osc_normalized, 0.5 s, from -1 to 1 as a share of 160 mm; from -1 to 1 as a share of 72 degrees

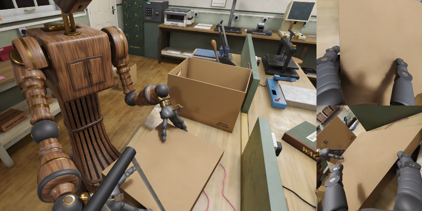R 761 -131 903, 21 92 -34, 77 -37 -52, 126, tips 0 -76 145, 23 74 147, 0 76 145, -23 76 145. L 617 200 861, 63 -19 -75, 1 -97 26, 126, tips 0 76 145, 23 -75 146, 0 -75 146, -23 -75 146. Camera 1057 -345 1506, -59 58 -56, 68 73 3

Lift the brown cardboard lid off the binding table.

[-0.002, -0.014, 0.119, 0.012, -0.001, 0.010, -0.88, 0.000, 0.000, 0.000, 0.000, 0.000, 0.000, 0.000, -0.024, 0.011, 0.000, -0.024, 0.011, -0.004, 0.001, 0.117, 0.000, 0.000, 0.000, -0.87, 0.000, 0.000, 0.000, 0.000, 0.006, 0.005, 0.000, 0.006, 0.005, 0.000, 0.006, 0.006]
